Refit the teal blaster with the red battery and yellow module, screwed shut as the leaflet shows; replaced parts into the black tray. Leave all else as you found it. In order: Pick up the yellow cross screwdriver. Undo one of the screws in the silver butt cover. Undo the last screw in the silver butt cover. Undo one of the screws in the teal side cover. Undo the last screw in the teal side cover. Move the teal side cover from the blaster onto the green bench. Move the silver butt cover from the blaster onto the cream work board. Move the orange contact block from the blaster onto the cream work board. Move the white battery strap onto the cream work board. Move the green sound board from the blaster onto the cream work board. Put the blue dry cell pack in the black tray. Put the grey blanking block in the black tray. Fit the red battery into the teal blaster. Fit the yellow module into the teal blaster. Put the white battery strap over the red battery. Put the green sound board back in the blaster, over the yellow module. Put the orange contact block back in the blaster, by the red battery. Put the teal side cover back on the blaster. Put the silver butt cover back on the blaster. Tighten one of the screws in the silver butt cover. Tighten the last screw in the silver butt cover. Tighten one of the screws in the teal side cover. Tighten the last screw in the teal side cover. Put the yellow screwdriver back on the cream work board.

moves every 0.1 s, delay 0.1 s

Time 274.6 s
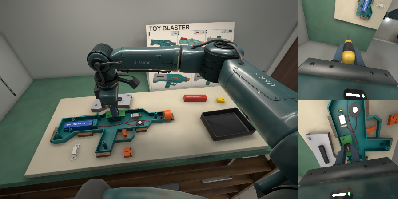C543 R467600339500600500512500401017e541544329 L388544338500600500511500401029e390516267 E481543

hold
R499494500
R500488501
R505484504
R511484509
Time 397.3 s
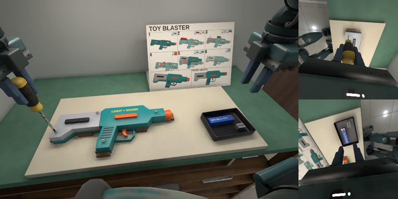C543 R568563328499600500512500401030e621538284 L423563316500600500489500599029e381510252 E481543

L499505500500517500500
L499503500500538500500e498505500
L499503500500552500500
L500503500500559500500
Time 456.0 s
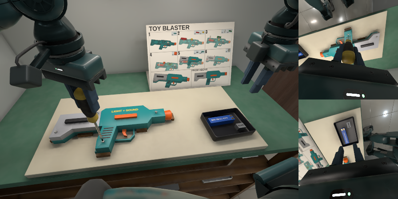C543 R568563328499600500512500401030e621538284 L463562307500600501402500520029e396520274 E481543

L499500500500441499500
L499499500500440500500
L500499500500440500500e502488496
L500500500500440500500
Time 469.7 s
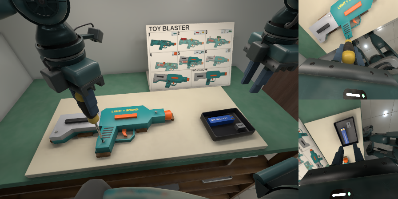C543 R568563328499600500512500401030e621538284 L463564307500600500568500427029e398504267 E481543

L499503501501533501500
L499503501501514500500
hold
hold
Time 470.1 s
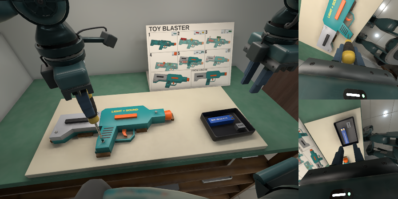C543 R568563328499600500512500401030e621538284 L463564307500600500545500410029e398506268 E481543

L499503501501520501500
L499503501501540501500e498509504
L499503501501547501500
L499503501501543500500
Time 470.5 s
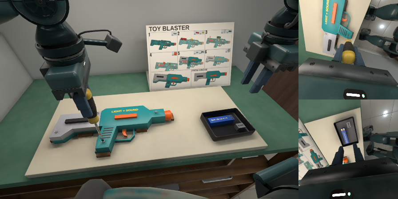C543 R568563328499600500512500401030e621538284 L463564307500600500504500400029e397509269 E481543

L499503501501529500500
hold
hold
hold
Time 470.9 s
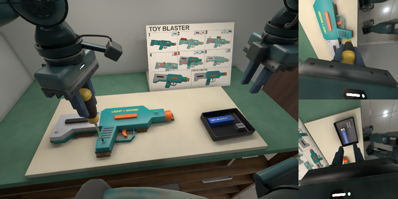C543 R568563328499600500512500401030e621538284 L463564307500600500480500402029e396511270 E481543

L500502501500498500500
L500501501500494500500e502495498
L500498501501494500500
L500494500
L499489500
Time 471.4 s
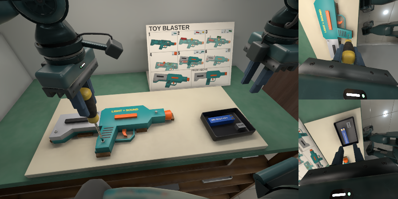C543 R568563328499600500512500401030e621538284 L463563307500600500487500401029e397509269 E481543

L500486500500499500500
L503485502500493500500
L507486505500486500500
L512489509499474500500
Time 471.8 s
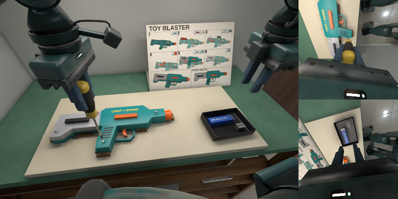C543 R568563328499600500512500401030e621538284 L463557307500600501494501400029e399506269 E481543

L517492513499462500500e521486507
L521494515500454500500e525484507
L523496517501449499500e527484506
L523498518501447499500e529487507
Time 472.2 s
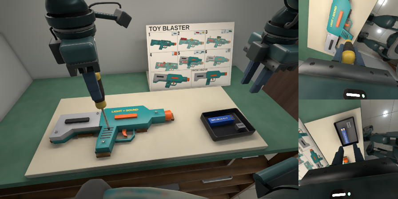C543 R568563328499600500512500401030e621538284 L470555312499600500540500408029e406502271 E481543

L523499518500447499500e530488506
L523499517500448499500e531489506
L524499517500447500500e532490505
L523499517500448500500e533493505
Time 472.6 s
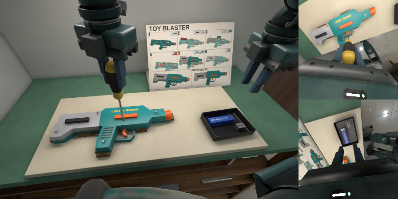C543 R568563328499600500512500401030e621538284 L481554320500600500596500471029e422495275 E481543

L523500517501448499500e533494504
L523500518501447499500e533496503
L523499517500447499500e535499504
L523501517500448499500e531507508
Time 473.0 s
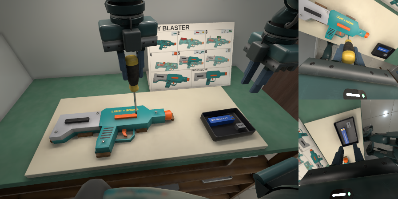C543 R568563328500600500512500401030e621538284 L489554327500600500593500537029e433494276 E481543

L523502517501448500500e526516512
L521504516500451500500e524519513
L519506515500456499500e523519511
L515510511501467499500
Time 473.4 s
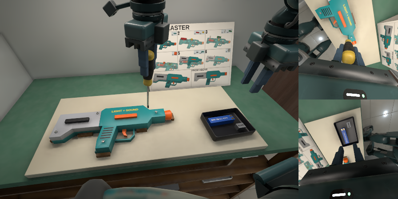C543 R568563328499600500512500401030e621538284 L500555334500600500536500593029e448501281 E481543

L509512507501479500500
L504508503500490500500
hold
hold
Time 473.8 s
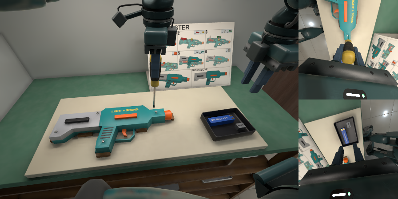C543 R568563328499600500512500401030e621538284 L504559337500600500509500600029e451504282 E481543

hold
hold
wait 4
L501502499
L503504499
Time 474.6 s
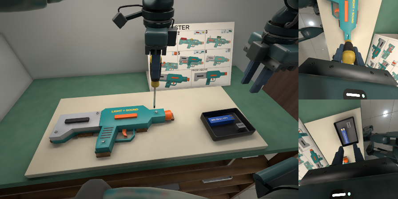C543 R568563328499600500512500401030e621538284 L504559337500600500509500600029e451504282 E481543

L504506498
L505506498
L503508499
L501509499500502500500
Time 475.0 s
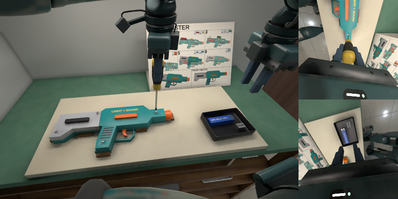C543 R568563328499600500512500401030e621538284 L505562336500600500509500600029e451505283 E481543

L499507500500511500500
L500503500500522500500
L500503500500528501500
L500503500500529501500e498503502
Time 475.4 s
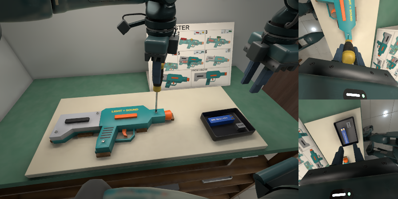C543 R568563328499600500512500401030e621538284 L505563336500600501535500594029e450506284 E481543

L499503500500529500500
L499503500500529500500
L499503500500529500500
L499503500500529501500e499503501
